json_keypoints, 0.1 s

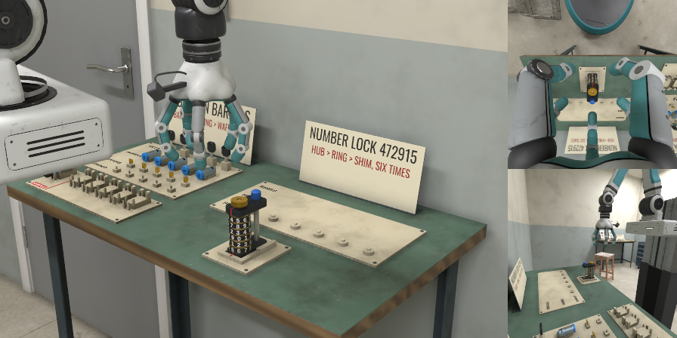R 380 4 220, 1 0 -100, 70 72 1, 89, tips 0 -53 147, 50 -16 146, 31 43 147, -31 43 147, -50 -16 147. Base. Camera -225 -894 593, 58 74 -35, 78 -62 -1
{"arm": {"points": [379.4, 4.0, 340.2, 342.2, -35.1, 219.9, 418.3, 43.6, 220.6], "thumb": [0.0, -52.8, 146.6], "index": [49.8, -16.0, 146.3], "middle": [31.2, 42.7, 146.7], "ring": [-30.8, 42.6, 146.9], "little": [-49.8, -16.3, 146.5]}, "base": [0.0, 0.0, 0.000]}

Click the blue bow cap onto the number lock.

{"arm": {"points": [379.3, 4.2, 352.8, 341.5, -35.1, 232.6, 418.1, 44.1, 233.1], "thumb": [0.0, -52.6, 146.6], "index": [49.9, -16.2, 146.3], "middle": [31.1, 42.4, 146.7], "ring": [-30.9, 42.5, 146.9], "little": [-49.9, -16.5, 146.6]}}
